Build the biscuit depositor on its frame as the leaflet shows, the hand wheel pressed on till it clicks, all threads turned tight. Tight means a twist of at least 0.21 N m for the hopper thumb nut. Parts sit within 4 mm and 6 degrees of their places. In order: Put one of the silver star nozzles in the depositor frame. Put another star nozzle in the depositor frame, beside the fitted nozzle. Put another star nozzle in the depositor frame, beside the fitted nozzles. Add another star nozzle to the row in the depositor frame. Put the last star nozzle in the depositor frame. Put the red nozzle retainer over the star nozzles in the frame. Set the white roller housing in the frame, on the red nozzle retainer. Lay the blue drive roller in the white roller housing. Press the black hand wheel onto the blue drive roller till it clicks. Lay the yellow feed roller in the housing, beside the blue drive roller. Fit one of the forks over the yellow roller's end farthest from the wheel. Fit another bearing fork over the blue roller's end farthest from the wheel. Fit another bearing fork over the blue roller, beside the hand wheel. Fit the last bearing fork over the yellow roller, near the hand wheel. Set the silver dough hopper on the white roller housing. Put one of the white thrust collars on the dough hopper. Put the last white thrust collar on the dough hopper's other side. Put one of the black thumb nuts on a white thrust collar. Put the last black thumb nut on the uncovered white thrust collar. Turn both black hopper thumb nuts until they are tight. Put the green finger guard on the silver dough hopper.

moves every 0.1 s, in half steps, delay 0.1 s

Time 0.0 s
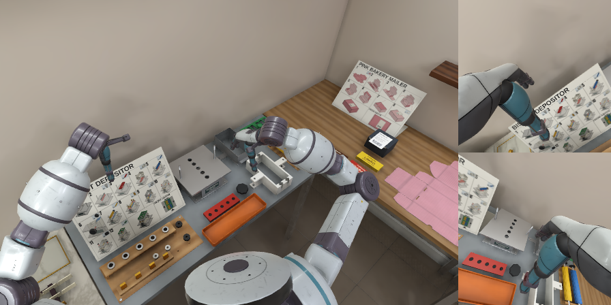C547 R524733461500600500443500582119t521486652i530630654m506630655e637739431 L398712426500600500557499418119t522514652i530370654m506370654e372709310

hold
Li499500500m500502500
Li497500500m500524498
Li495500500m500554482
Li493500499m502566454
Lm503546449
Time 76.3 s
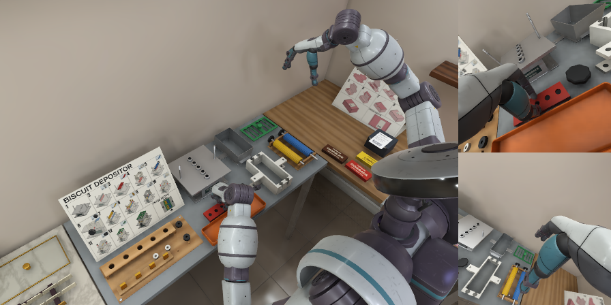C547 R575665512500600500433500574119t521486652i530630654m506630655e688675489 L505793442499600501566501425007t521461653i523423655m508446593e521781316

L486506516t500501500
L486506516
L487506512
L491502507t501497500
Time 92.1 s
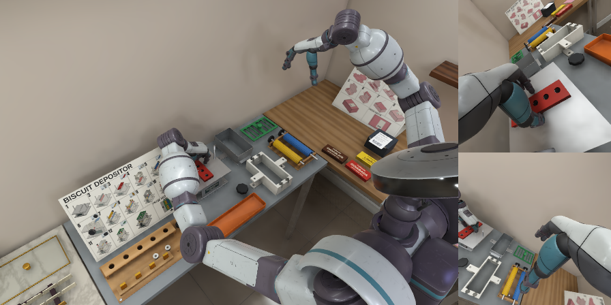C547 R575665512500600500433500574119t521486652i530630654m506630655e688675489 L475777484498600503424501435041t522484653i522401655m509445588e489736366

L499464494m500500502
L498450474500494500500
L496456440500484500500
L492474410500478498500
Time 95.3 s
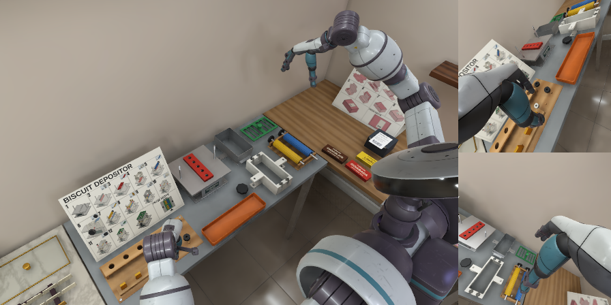C547 R573667510499600497432502573119t521486652i530630654m506630655e688676489 L464766379500600500507500400040t522484653i522401655m509446593e494747250

R471530478483492508500e504506497
R468534472479492509500e502510498
R465536466475490511500e500514500
R461540463471490512500e500518500
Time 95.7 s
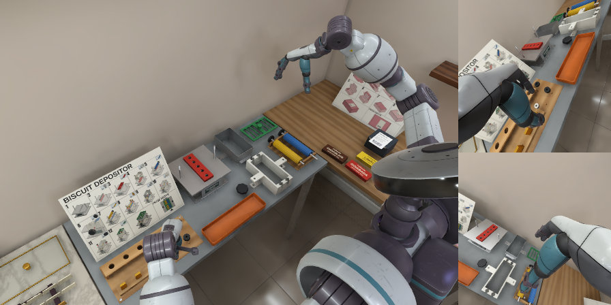C547 R566674504494598482427508568119t521486652i530630654m506630655e688678489 L464766379500600500507500400040t522484653i522401655m509446593e494747250

R458542459466492515500e500522498
R457534453462492517500e502520498
R457538449458494516500e502524498
R455538448454496516500e500526498
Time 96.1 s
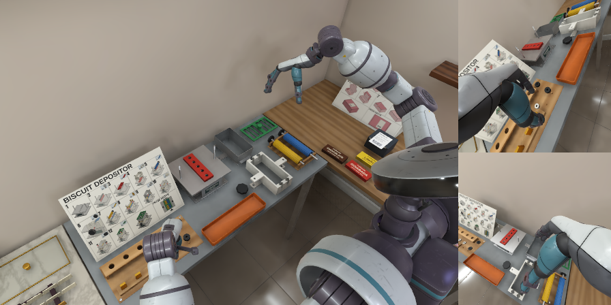C547 R558681495487591461422515560119t521486652i530630654m506630655e687681489 L464766379500600500507500400040t522484653i522401655m509446593e494747251

R455526450450498519500e501526496
R455526452446500519500e503530495
R456522456442504520500e503532495
R455516464438508519500e505532493
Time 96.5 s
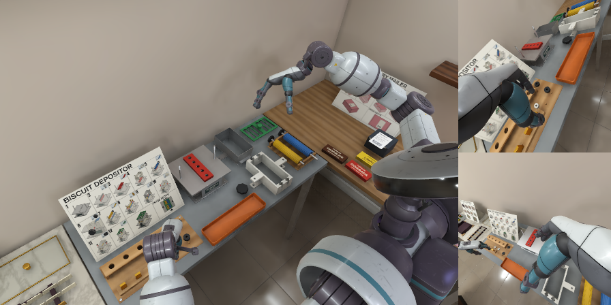C547 R548687482479570432418525551119t521486652i530630654m506630655e687687488 L464766379500600500507500400040t522484653i522401655m509446593e494747250

R456510474434514517500e505534493
R458508486431518515500e507534491
R458514502429522514500e507538491
R460512520427526512500e509536489
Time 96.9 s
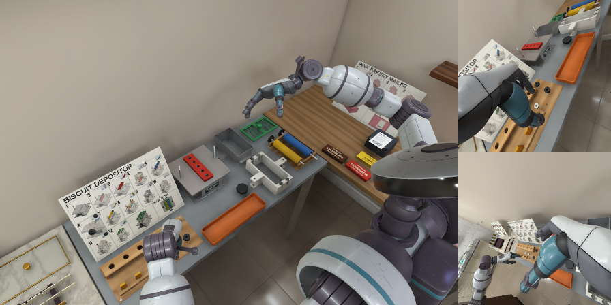C547 R538687475466529410418538543119t521486652i530630654m506630655e687694487 L465766379500600500507500400040t522484653i522401655m509446593e494747250

R463524537422530509500e509538489
R465532555422534507500e510538486
R468552573421538501500e510538486
R475552580419540499500e512532486
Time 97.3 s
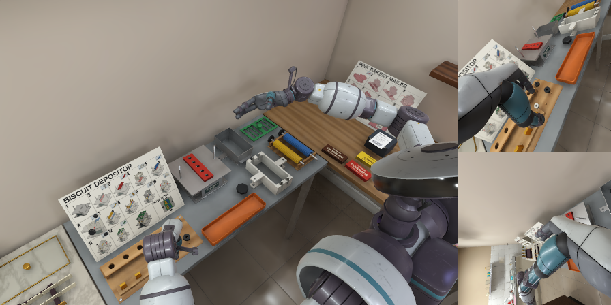C547 R528690485445472421424557533119t521486652i530630654m506630655e689703484 L464766379500600500507500400040t522484653i522401655m509446593e494747250

R484506563415532497500e515510492
R493444539411522498500e516486498
R497416525409516496500e516470502
R501428520406512495500e516470502
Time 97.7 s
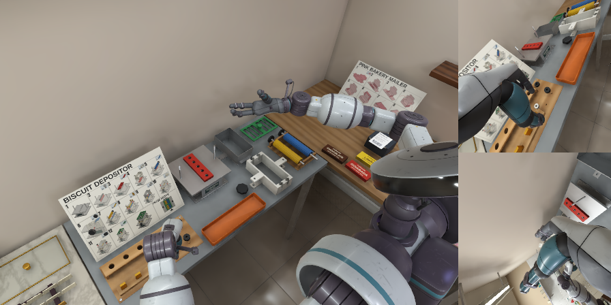C547 R524685499432436465430571505119t521486652i530630654m506630654e691702483 L464766379500600500507500400040t522484653i522401655m509446593e494747251

R502444518406508495500e516472502
R504456516406504495500e516472502
R505466505406502493500e514472500
R506470487406500493500e516470500
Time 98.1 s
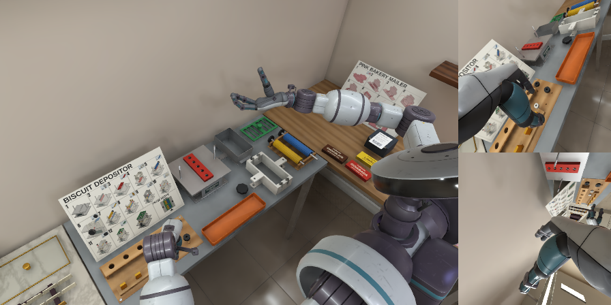C547 R524674504428431510433565465119t521486652i530630654m506630654e694698484 L464766379500600500507500400040t522484653i522401655m509446593e494747250

R508474471406496493500e516470498
R508486456408494490500
R508508469411498486500
R505576522416512475500
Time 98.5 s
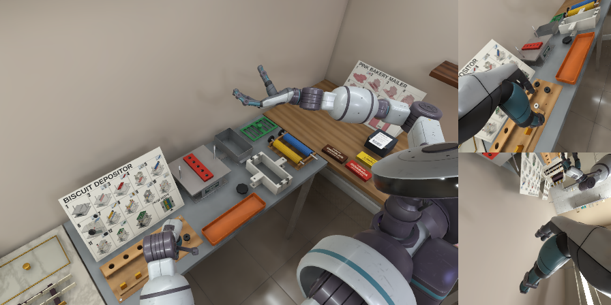C547 R526670501424458549437530428119t521486652i530630654m506630654e697692483 L464766379500600500507500400040t522484653i522401655m509446593e494747250

R507636564419524467500
R513664569422526462500e494516501
R523662551426526462500e494518501
R534654528430526461500e494516499
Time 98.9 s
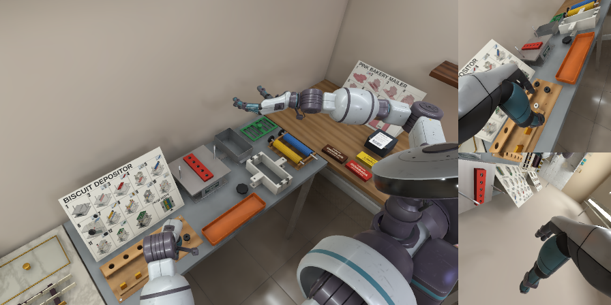C547 R528697510429513569430499429119t521486652i530630654m506630654e697693483 L464766379500600500507500400040t522484653i522401655m509446593e494747250

R539644507432524463500e494516499
R544632494437522464500e494514499
R546626482441520466500e494516499
R545606476445518467500e494514499
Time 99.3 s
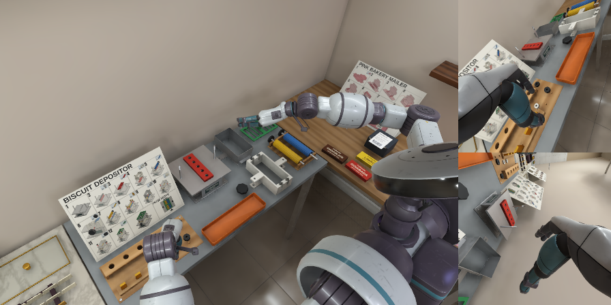C547 R538735512455568558415488448119t521486652i530630654m506630654e696698483 L465766379500600500507500400040t522484653i522401655m509446593e494747250

R546594467447516469500e494514499
R544582464454514470500
R541568462458512473500
R540554464463510477500
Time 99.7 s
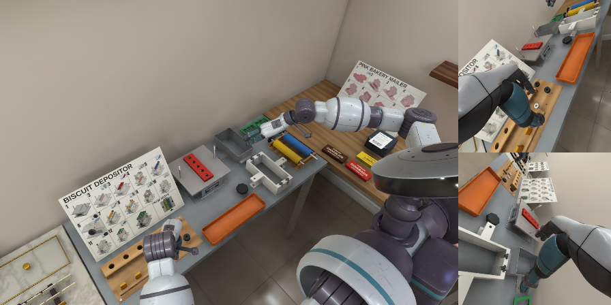C547 R547753505475590535409490461119t521486652i530630654m506630654e696700482 L464766379500600500507500400040t522484653i522401655m509446593e494747250

R536546467467510478500
R530536470471508480500
R525528474475506483500
R519520479480504489500
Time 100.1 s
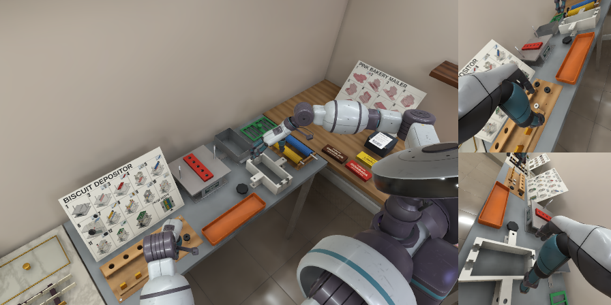C547 R556764496492599512405496469119t521486652i530630654m506630654e695701482 L465766379500600500507500400040t522484653i522401655m509446593e494747250

R514516482485504492500
R510510486491502493500
R505506493495500495500
R502502498498500498500
